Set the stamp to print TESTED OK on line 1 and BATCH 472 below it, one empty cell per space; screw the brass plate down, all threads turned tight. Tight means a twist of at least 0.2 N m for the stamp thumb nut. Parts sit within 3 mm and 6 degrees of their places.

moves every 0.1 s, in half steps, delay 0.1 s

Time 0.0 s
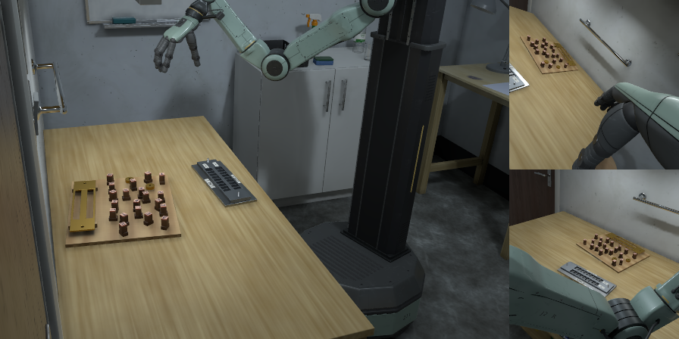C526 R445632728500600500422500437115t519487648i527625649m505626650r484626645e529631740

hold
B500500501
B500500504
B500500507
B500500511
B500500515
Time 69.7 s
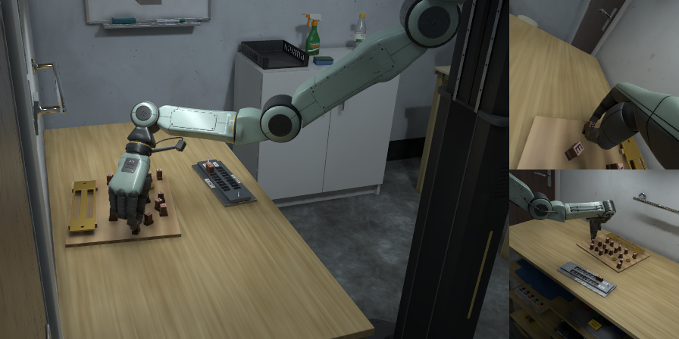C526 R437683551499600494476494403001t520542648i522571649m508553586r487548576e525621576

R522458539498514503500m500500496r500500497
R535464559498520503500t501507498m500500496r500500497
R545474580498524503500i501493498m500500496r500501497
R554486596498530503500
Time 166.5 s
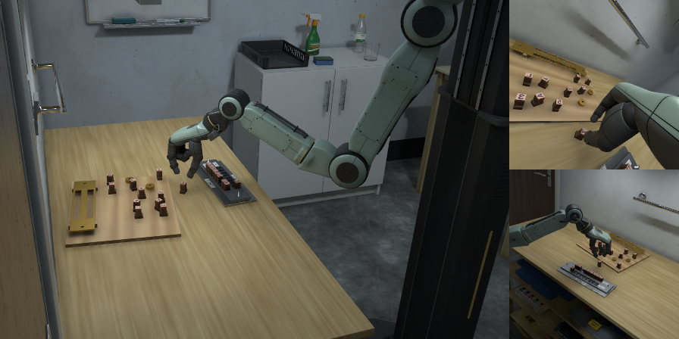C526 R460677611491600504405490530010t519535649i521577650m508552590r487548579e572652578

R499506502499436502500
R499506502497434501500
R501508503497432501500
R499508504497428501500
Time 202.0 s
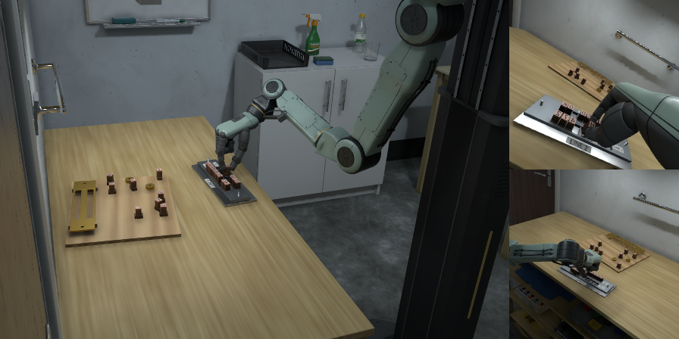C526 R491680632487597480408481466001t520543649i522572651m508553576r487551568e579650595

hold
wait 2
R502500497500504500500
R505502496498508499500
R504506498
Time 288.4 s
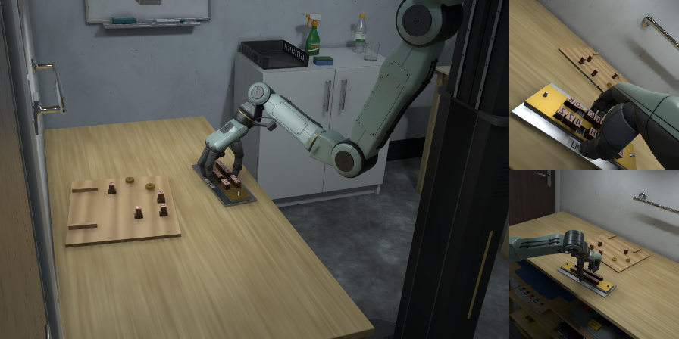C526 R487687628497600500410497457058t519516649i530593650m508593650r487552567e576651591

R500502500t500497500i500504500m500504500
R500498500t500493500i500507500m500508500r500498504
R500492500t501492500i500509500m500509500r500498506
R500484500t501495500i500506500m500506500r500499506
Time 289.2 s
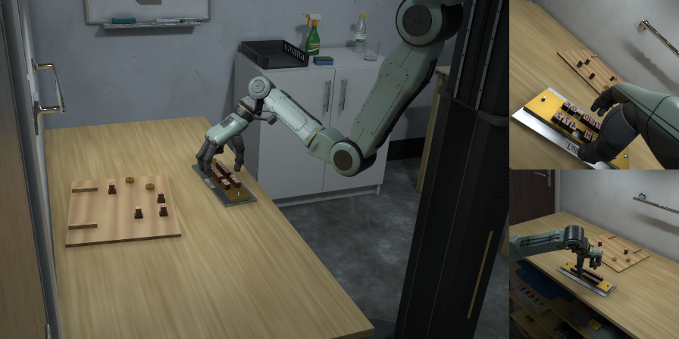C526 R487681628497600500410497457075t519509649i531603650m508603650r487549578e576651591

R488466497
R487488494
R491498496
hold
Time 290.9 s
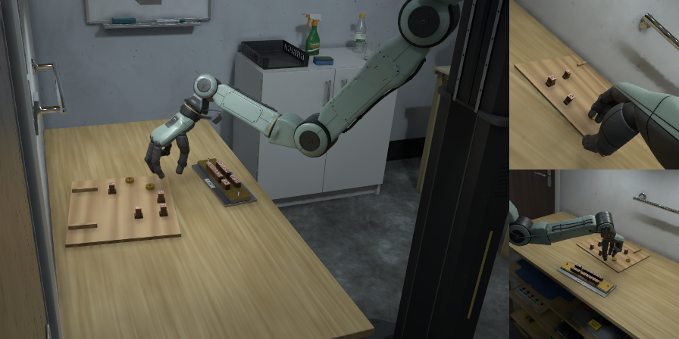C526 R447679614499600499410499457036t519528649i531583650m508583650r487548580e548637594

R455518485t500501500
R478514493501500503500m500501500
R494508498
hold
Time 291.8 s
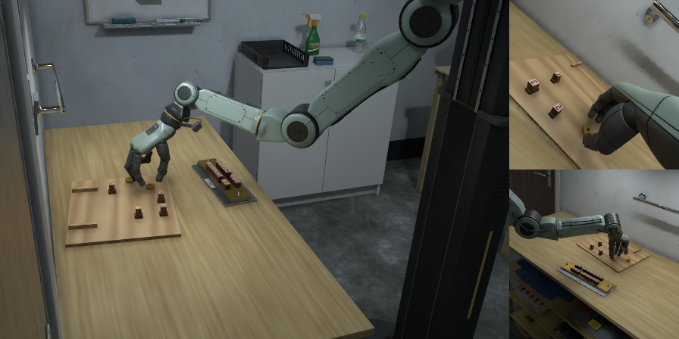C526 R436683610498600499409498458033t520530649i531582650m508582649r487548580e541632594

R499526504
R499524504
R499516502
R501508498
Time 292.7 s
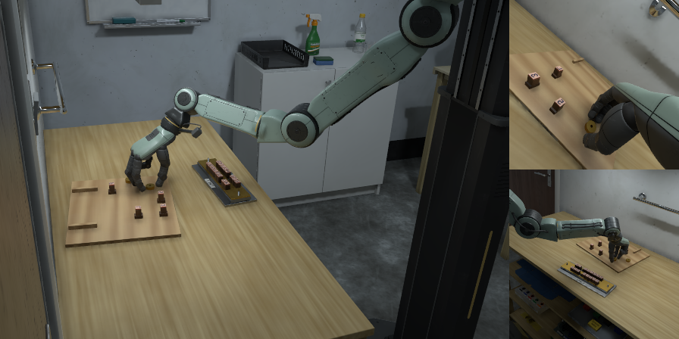C526 R436687610498600499409498458033t519531649i531582650m508582649r487548580e541632594

Ri500494500m500495500
Rt500506500i500494500m500494500
Rt500506500i500494500m500494500
Rt500506500i500494500m500494500
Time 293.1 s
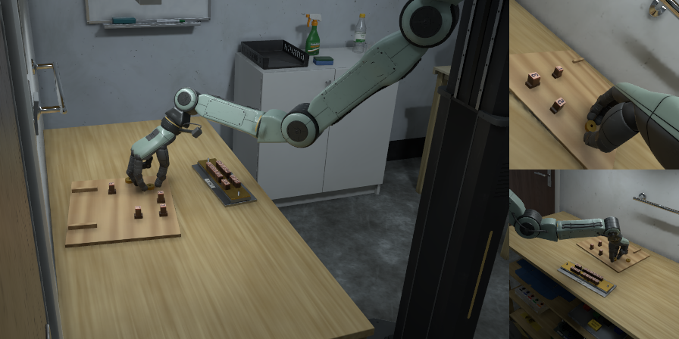C526 R436687610498600499409498458023t519535649i531576650m508577650r487548580e541632594

Rt500502499i500499499m500497499
Rt501507498i500497499r500500499
Rt501513496i499495498m500496497r500500497
Rt502517495i499493498m499494497r500500496
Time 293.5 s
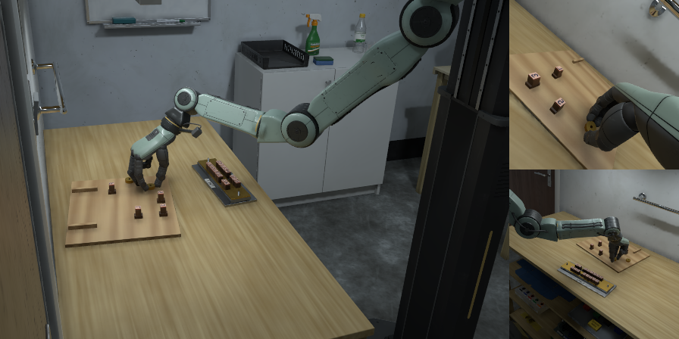C526 R436687610498600499409498458019t519535649i531573650m508574650r487548580e541632594

R498494499
R498474499t502514496r500500497
R508454510m500494498r500500497
R526440529i498492498r500500497
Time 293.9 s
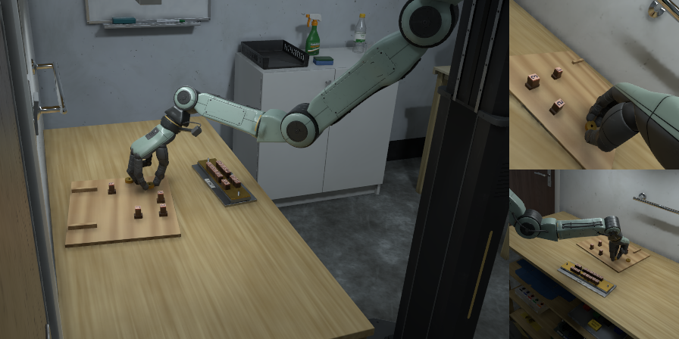C526 R436685610498600499409498458016t519538648i531573650m507573649r487548575e541632594

R547446553r500501497
R561464571r500501497
R570482582
R572492584r500501497
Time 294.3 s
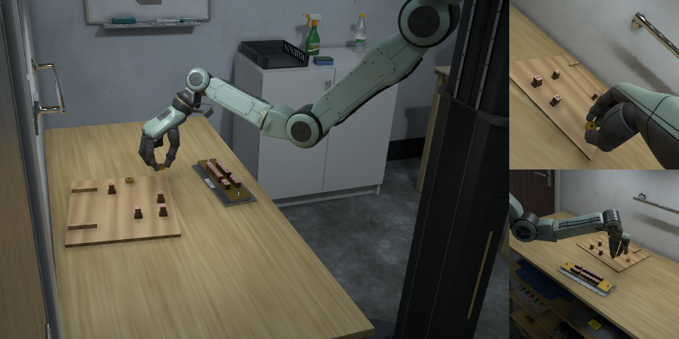C526 R445674621497600499409497458016t519538648i531573651m508573650r487549571e546634598

R572496584
R572500584
R572504584m500495498r500502499
R571510581
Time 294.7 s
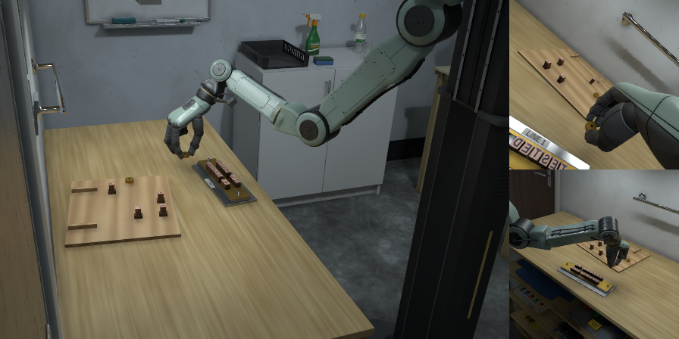C526 R460673639497600499409497458016t519538648i531573651m508573650r487550569e553636606

R560518569
R541530547
R521528526
R508518510
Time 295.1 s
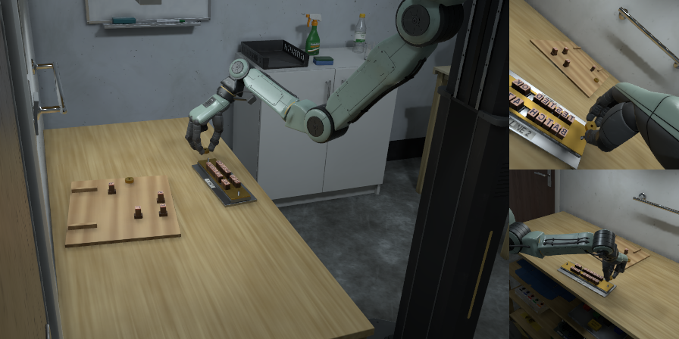C526 R473677654498600498410497458016t519538648i531573651m508573650r487552568e559636612

R500506500
R501502498501500498500
hold
R500500500
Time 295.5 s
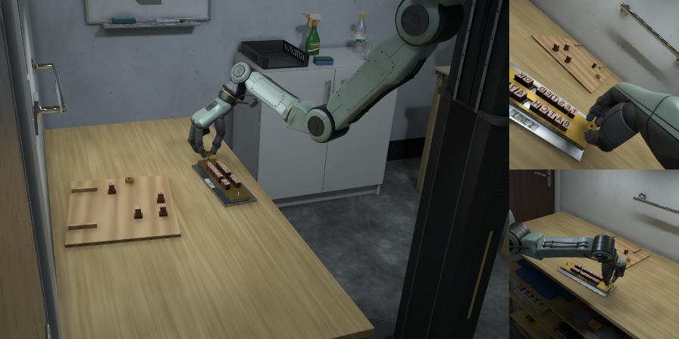C526 R474680655498600499409498458016t519538648i531573651m508573650r487552568e559636612

hold
hold
R498498499
hold
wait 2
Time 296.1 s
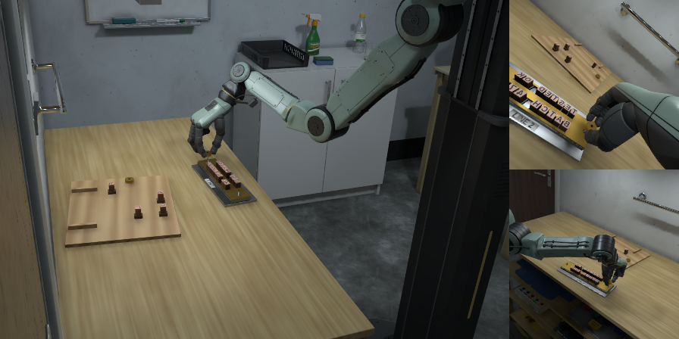C526 R474680655499600499409498458016t519538648i531573651m508573650r487552568e559636612

R501502498t503518495i498488496m500492497
R503504499t504520494i498488495
R503504499
R503504499
R501506498
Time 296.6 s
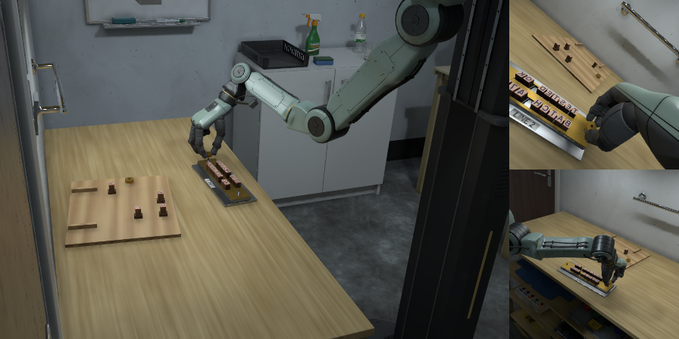C526 R474680655499600499409498458015t519538648i531572650m508572649r487552568e560636612

R500508500i497488496r500500499
R500510500
R500510500
R500500500
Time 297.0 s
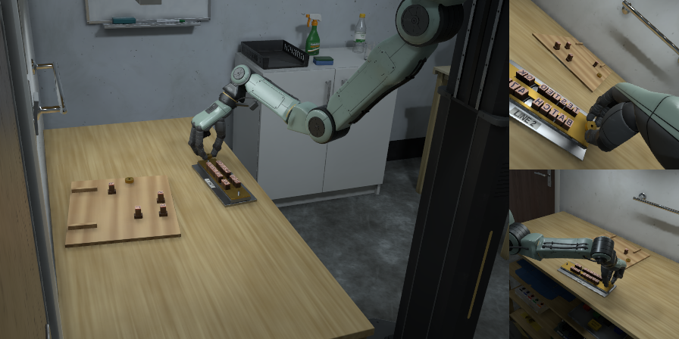C526 R475682655499600499409498458015t519538648i531572650m508572649r487552567e560636612

hold
hold
hold
hold
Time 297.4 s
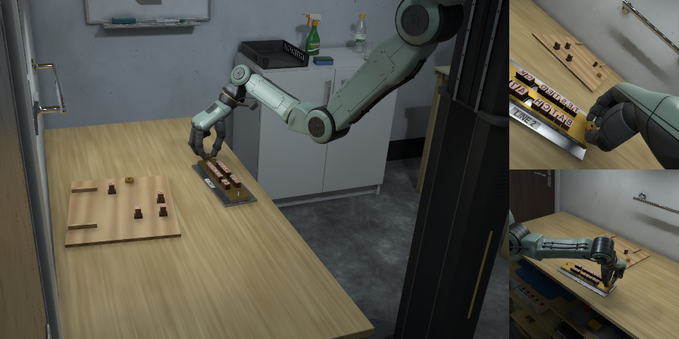C526 R474682655499600499409498458015t519538648i531572650m508572649r487552567e560636612

hold
hold
hold
R500502500
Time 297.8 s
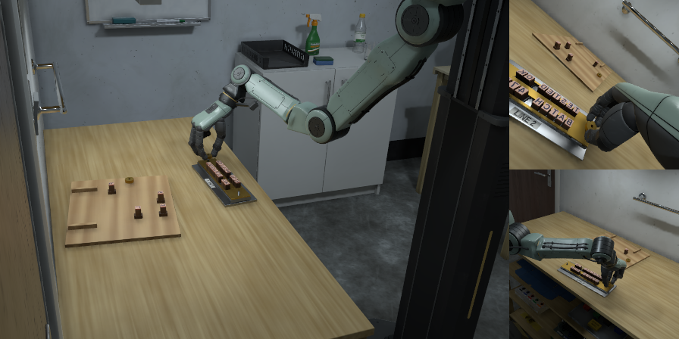C526 R475682655499600499409498458015t519538648i531572650m508572649r487552567e560636612

hold
R498502499
R498502499
hold
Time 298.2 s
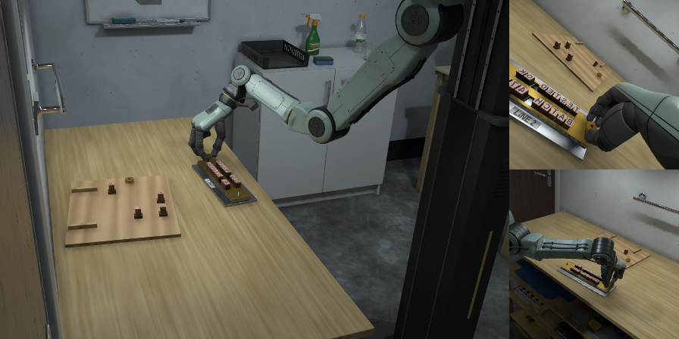C526 R475682655499600499409498458015t519538648i531572650m508572649r487552567e560636612

R500502500
hold
R498504499
hold
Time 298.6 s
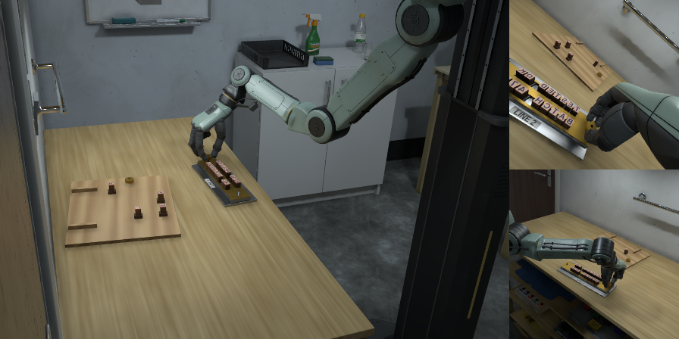C526 R475683655499600499409498458015t519538648i531572650m508572649r487552567e560636612

R499504497
hold
R498502499
hold
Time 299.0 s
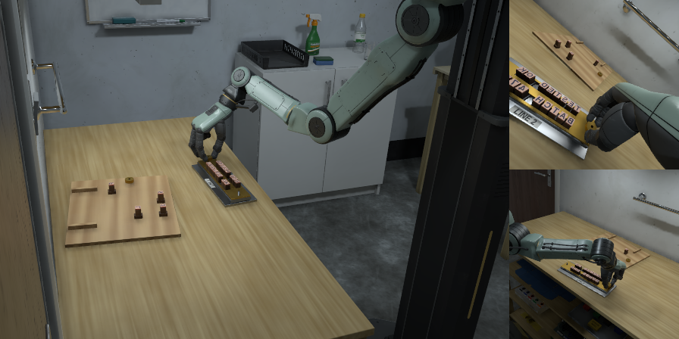C526 R475683655499600499409498458015t519537649i531571650m508572649r487552567e560637612

R498502499
hold
R498504499
hold
hold
R501504498
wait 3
R500502500
R500500500
R501500498
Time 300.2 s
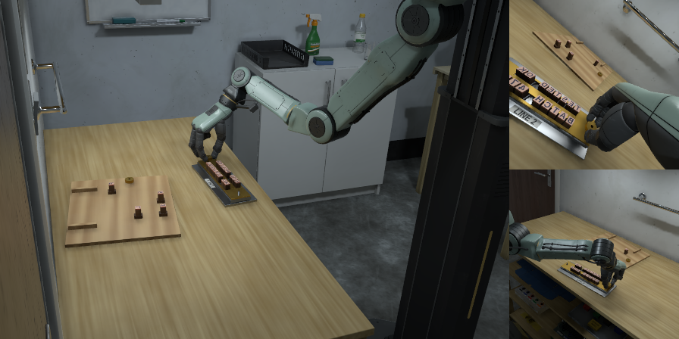C526 R475683655498600499409498458015t519538649i531571650m508572649r487552567e560637612

hold
R501496498
R501498498
R499502497
R501502498
R501504498
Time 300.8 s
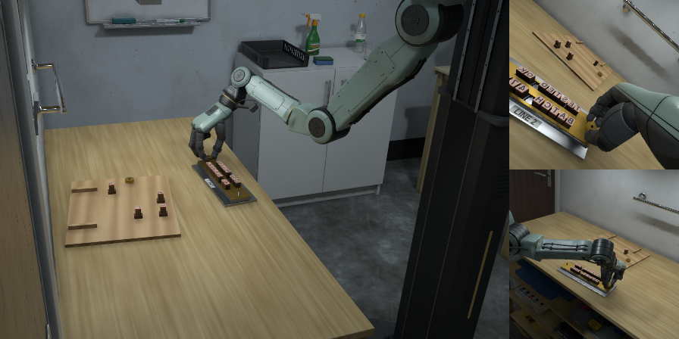C526 R475683655498600499409498458015t519538649i531571650m508572649r487552567e560637612

R500506500
R500506500
hold
R499504497
R498502496
R497502498
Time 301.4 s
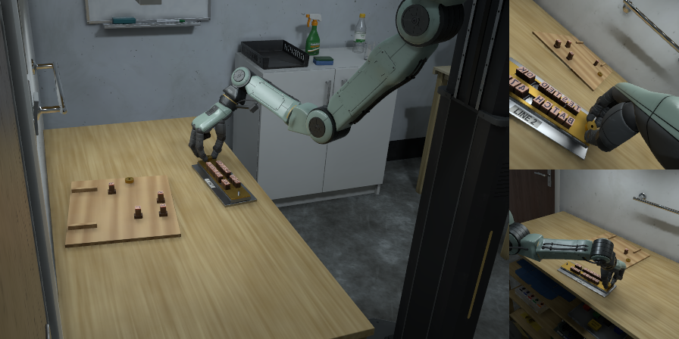C526 R475683655498600499409498458015t519538649i531571650m508572649r487552567e560637612

R497498501
R498498499
R498502499
R500502500
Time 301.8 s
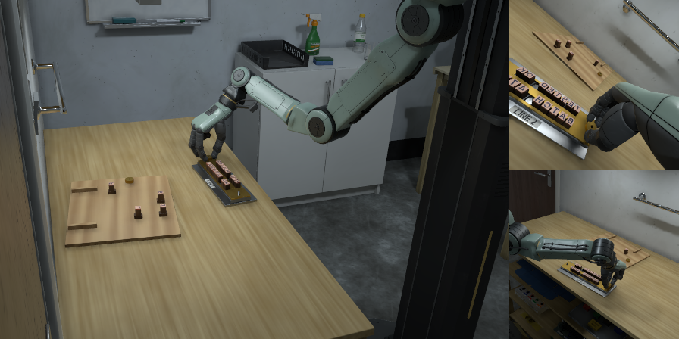C526 R475683655499600499409498458015t519537649i531571650m508572649r487552567e560636612

R500504500
hold
R498504499
R497504501
R499500502
hold
R500502500
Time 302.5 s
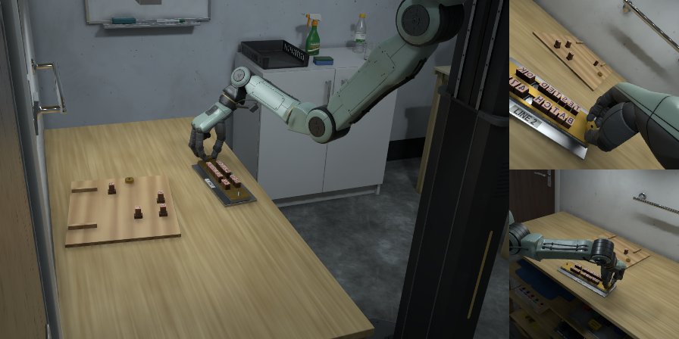C526 R475683655499600499410498457015t519538649i531571650m508572649r487552567e560636612

R500504500
hold
R500506500
R501504503
R502502504
hold
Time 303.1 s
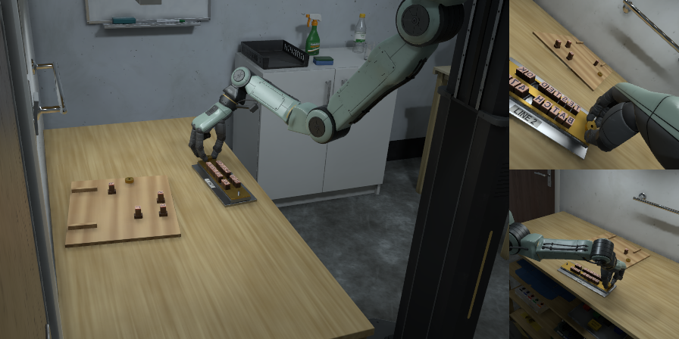C526 R475683655498600499410498457015t519538649i531572650m508572649r487552567e560636612

R503500502t502521494m500494498
R502498501
R502500501
R502502501
R500504500
hold
R502504501
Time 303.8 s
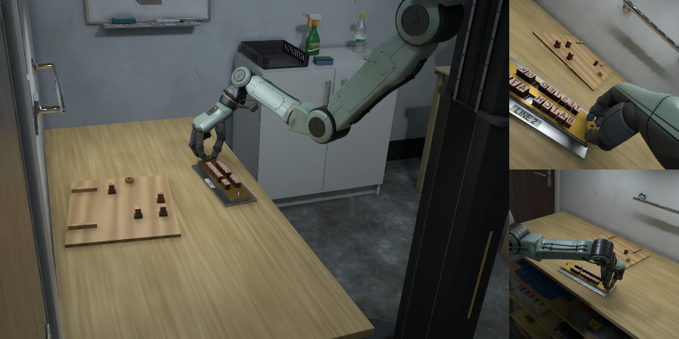C526 R475683655498600499409498458015t519539649i531572650m508573650r487552567e560637612

R503502499
R501500498
R499502497
hold
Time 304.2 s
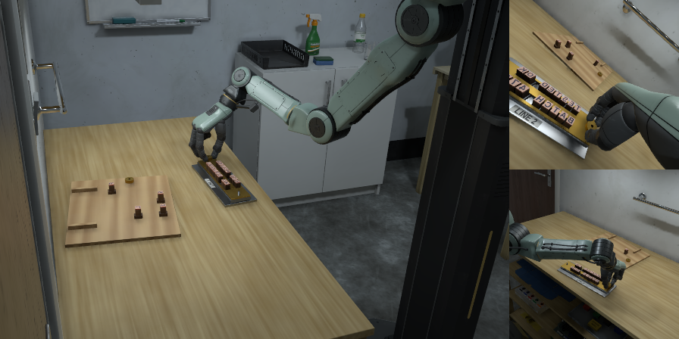C526 R475683655498600499409498458015t518539649i531572650m508573650r487552567e560637612

R501504498
hold
R499506497
R501502496
R499502494
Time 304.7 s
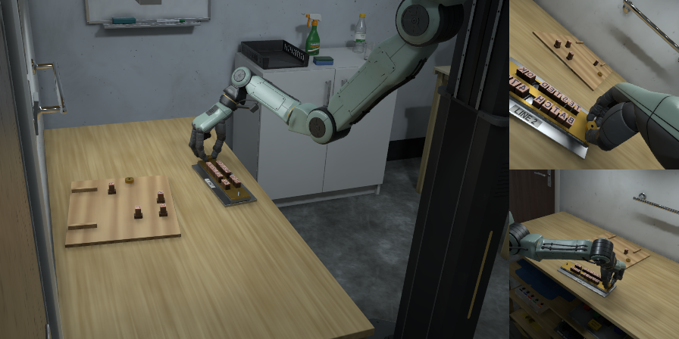C526 R475683655498600499409498458015t518538649i531572650m508573650r487552567e560637612

R499502494
R497498493
R498498496t505520494m500492497
R498500499
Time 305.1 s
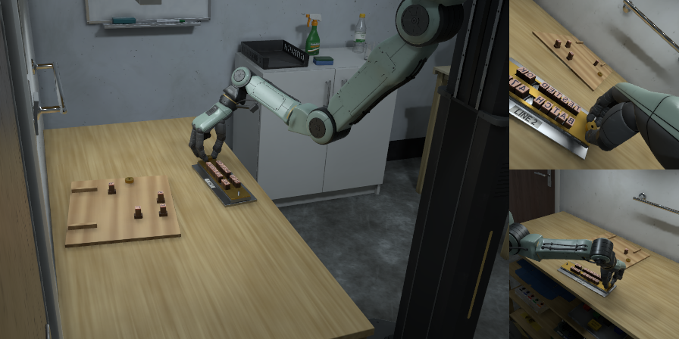C526 R475683655499600499409498458015t517538649i530571650m508573650r487552567e560637611

R498502499
hold
R498504499
hold
R495500497
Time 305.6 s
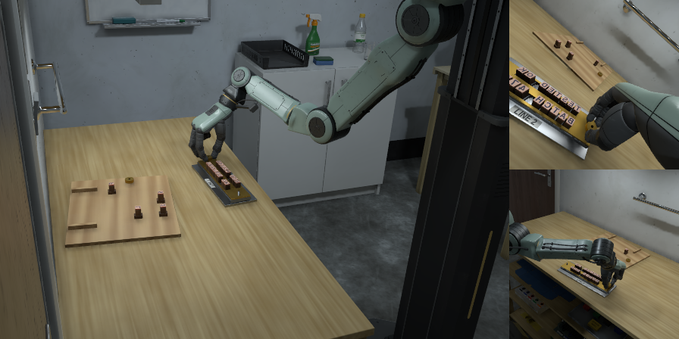C526 R475683655499600499409498458015t518538649i531571650m508572650r487552567e560637612

R497500498
R498502499
hold
R498504499
R500504500t505521493m500494497
R498504499
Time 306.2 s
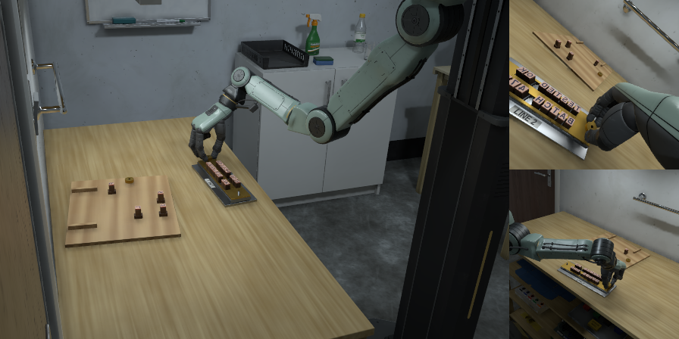C526 R475683655499600499409498458015t518537649i530571650m508572650r487552567e560637612

R496502499
R497500501
hold
R497502501
R500504500
hold
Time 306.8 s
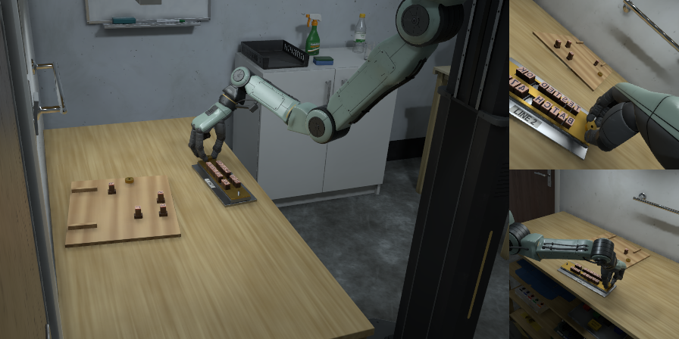C526 R475683655499600499409498457015t519537649i531571650m508572649r487552567e560636612

R496502502
R497500501
hold
R500502500
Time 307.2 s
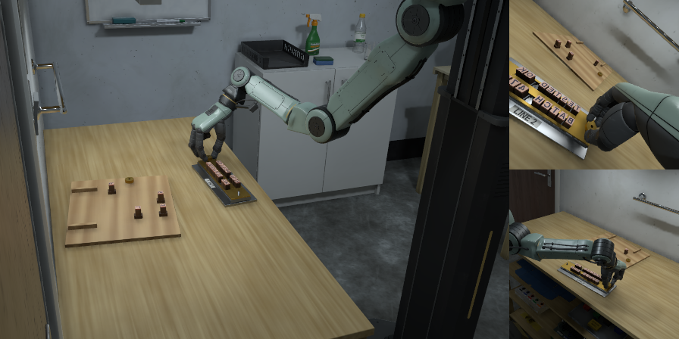C526 R475683655499600499409498457015t519538649i531571650m508572649r487552567e560636612

R500504500
hold
hold
R498502503
R497500505
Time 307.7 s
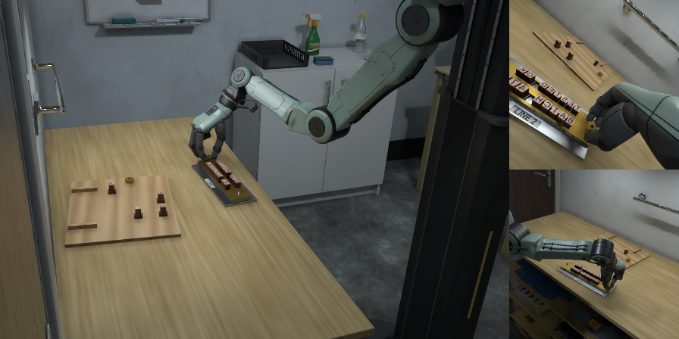C526 R475683655499600499409498458015t519538649i531571650m508572649r487552567e560636612

hold
R498498506
R501498503
R501500503
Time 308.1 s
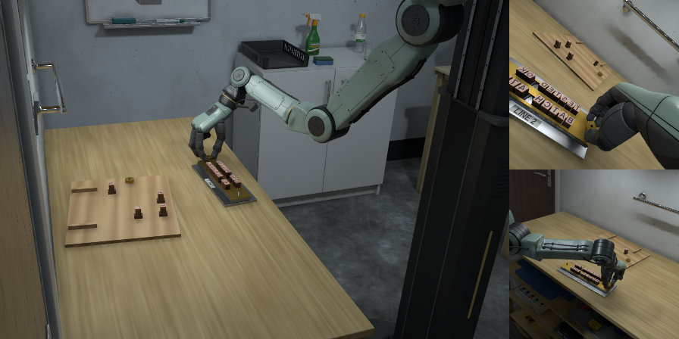C526 R475683655499600499410498457015t520538649i531572650m508572649r487552567e560636612

R501502503
R500502500
R500504500
R501504503
